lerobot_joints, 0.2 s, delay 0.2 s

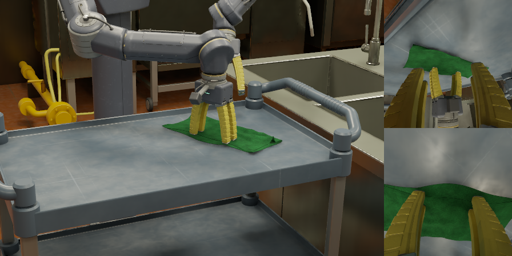R joints 60 34 -62 67 99 -109 -28, 700 -329 842, 0 0 -100, -100 0 0, 84. L joints 85 3 -107 84 -126 50 -158, 634 -193 922, 30 -46 -84, 84 54 0, 84. Camera 1636 -1638 1466, -57 74 -35, 79 61 1
{"right_j1.pos": 60.3, "right_j2.pos": 33.9, "right_j3.pos": -61.9, "right_j4.pos": 67.1, "right_j5.pos": 98.8, "right_j6.pos": -108.7, "right_j7.pos": -27.7, "right_grip.pos": 76, "left_j1.pos": 85.3, "left_j2.pos": 3.4, "left_j3.pos": -107.3, "left_j4.pos": 83.7, "left_j5.pos": -125.7, "left_j6.pos": 50.1, "left_j7.pos": -157.8, "left_grip.pos": 76}

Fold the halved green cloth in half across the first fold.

{"right_j1.pos": 60.2, "right_j2.pos": 31.3, "right_j3.pos": -61.3, "right_j4.pos": 65.7, "right_j5.pos": 97.3, "right_j6.pos": -109.5, "right_j7.pos": -51.1, "right_grip.pos": 76, "left_j1.pos": 85.3, "left_j2.pos": 3.4, "left_j3.pos": -107.3, "left_j4.pos": 83.6, "left_j5.pos": -125.7, "left_j6.pos": 50.1, "left_j7.pos": -157.9, "left_grip.pos": 76}
